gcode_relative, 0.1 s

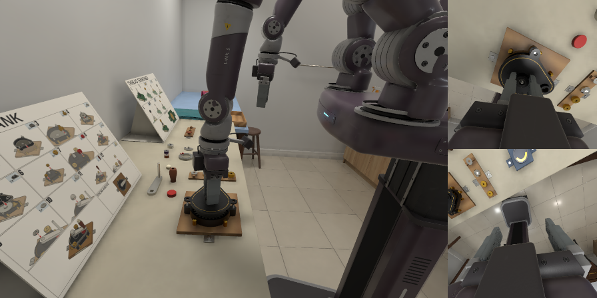R 325 -132 251, 0 0 -100, 0 -100 0, 94. L 397 209 66, 0 0 -100, 49 -87 0, 27. Base. Camera 273 661 387, 20 -90 -38, -97 -24 7

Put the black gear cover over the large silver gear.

T2 G91 G1 X-1.1 Y0.3 Z-1.9 A0.0 B0.0 C0.0 S16.7
